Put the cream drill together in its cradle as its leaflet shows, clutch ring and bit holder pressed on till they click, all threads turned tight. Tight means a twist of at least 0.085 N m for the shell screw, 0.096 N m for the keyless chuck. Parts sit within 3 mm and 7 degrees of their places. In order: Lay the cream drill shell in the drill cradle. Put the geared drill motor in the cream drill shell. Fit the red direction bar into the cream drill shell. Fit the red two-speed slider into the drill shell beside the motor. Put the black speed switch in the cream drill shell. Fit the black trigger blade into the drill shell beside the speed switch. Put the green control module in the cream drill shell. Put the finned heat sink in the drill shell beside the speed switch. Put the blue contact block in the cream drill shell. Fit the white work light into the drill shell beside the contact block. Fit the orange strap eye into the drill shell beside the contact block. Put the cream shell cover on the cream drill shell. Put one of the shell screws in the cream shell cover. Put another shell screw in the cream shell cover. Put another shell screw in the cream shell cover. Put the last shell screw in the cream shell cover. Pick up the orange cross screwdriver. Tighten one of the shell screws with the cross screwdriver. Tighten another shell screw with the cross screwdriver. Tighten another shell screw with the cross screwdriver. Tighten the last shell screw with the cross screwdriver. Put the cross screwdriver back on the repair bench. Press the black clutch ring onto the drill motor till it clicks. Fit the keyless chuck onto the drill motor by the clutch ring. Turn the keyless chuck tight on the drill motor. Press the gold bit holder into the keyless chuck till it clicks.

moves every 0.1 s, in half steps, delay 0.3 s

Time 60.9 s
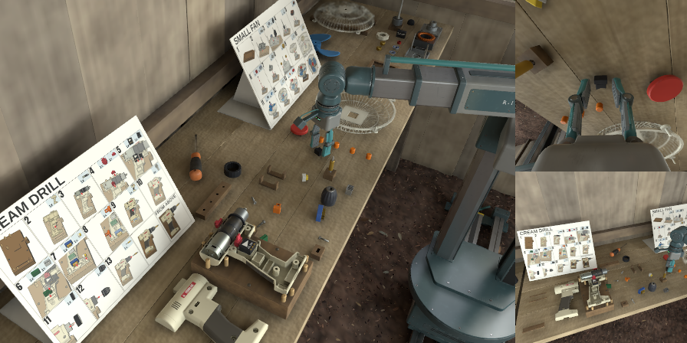C542 R559727526501600500441500581037e583669522

hold
hold
hold
hold
hold
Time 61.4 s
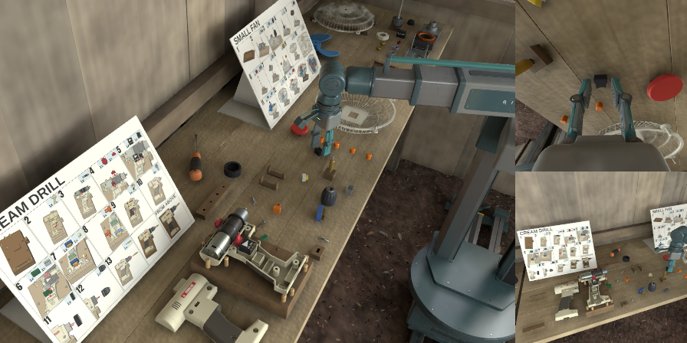C542 R559727526501600500441500581029e583669523

hold
R500492500
R500484498
R498478491500498500500
R490476478500496500500
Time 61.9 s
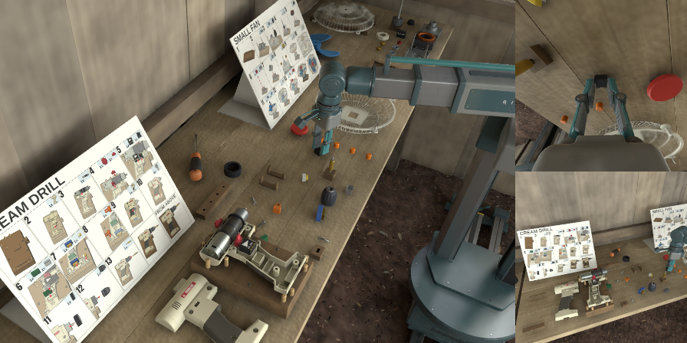C542 R559727526501600500441500581021e583669523

R474476446500492500500
R456474410500488500500
R439472379500484500500
R431472361500482500500
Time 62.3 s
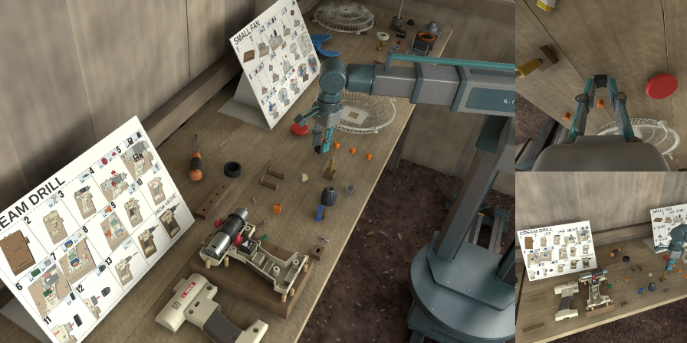C542 R558724525500600500440500580021e583667522

R426470354500480500500
R426470352498480502500
R427468350498480502500
R427468350498480502500
